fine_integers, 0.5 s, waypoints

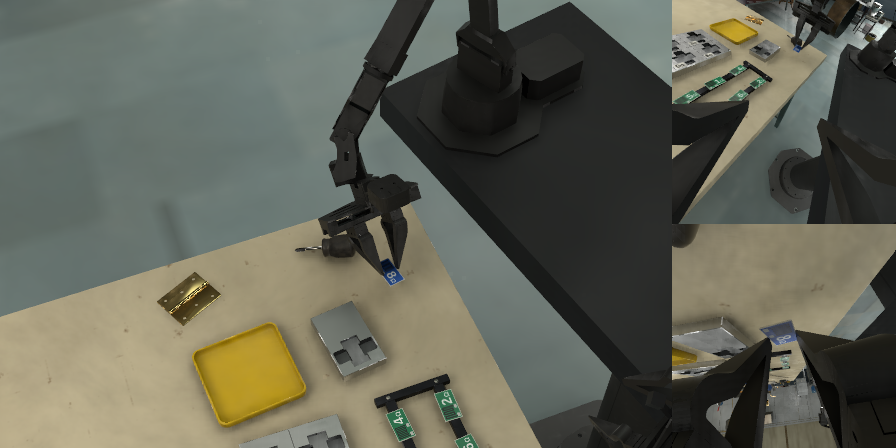R 383 -262 52, 6 65 -76, -100 4 -5, 24. L 316 127 170, 20 -82 -53, -97 -25 2, 66. Camera 876 481 1291, -30 -54 -79, -85 52 -4
38335,-26184,5227,-17715,18107,6071,2403,31595,12725,16963,18407,-14068,9978,6600

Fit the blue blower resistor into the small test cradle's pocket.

45269,-22121,6547,-17440,18213,4551,1403,31574,12721,16971,18410,-14070,9983,6600
